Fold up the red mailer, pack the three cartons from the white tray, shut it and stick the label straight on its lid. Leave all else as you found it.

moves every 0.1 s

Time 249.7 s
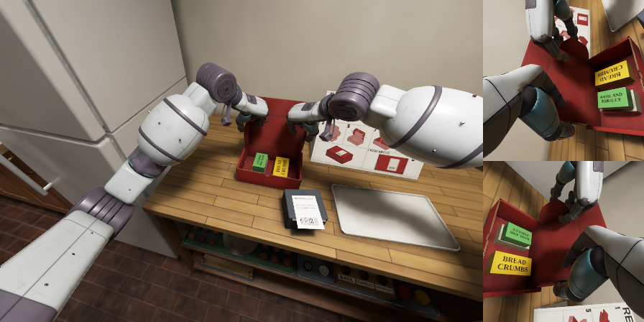C544 R554604388524591534426494567025t521526654i522587654m509555588e651564285 L510603400495591541403505475025t522476654i523415655m509446592e413608311 E498544

R509500497505482499500t501495500i500503500m499500503 L491499501505518498500t500498499i499498500
R509500497505481500500t500496500i499503500 L490500502505518498500t500501499i499495500
R509499497505482500500m500500503 L491499502505518498500t500499499
R509497496505483500500t500499499i499503500 L490497500504517498500t500501500i500495500
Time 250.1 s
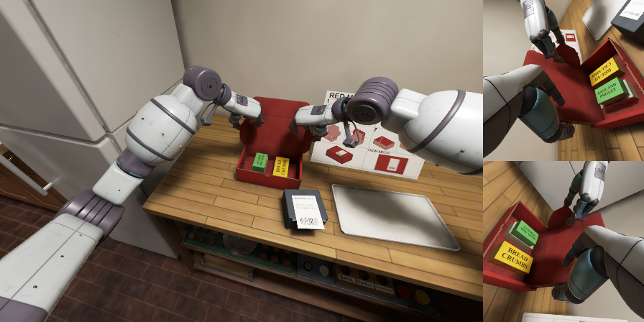C544 R557604387515588546411491545031t521521654i522590654m509555591e657562277 L507603400508588547400509501027t522476653i522410655m509446593e407608308 E498544

R508492490503486498500t500502499m500500502 L489492494503514500500i500497500
R505484483500491497500 L488485486502510502500
R503477477499494496500t500501500i500501500 L487478481501506504500
R502476474499495495500 L486475479501505505500
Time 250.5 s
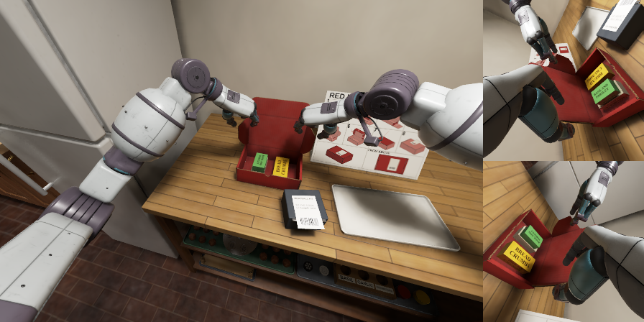C544 R559598381512587549406494534030t521523653i522592654m508555593e660558272 L502597396512586549401507513029t522477653i522407655m509446593e402605308 E498544

R502482479499496496500e505487492 L489481484501503504500
R501491490 L494490491500502502500
hold
hold
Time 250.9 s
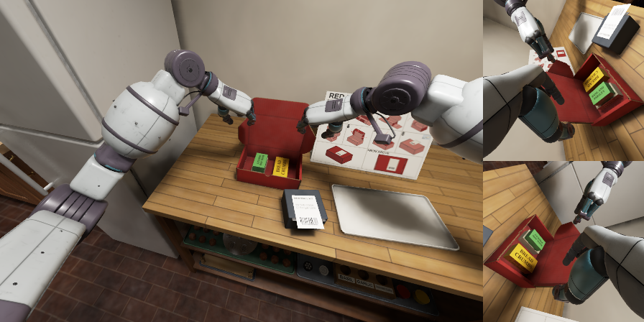C544 R560594376513587548405497531030t521523653i522593655m508555593e662555270 L499593392511586549401503517029t522477653i522407655m509446593e399603308 E498544

hold
hold
hold
R500499499
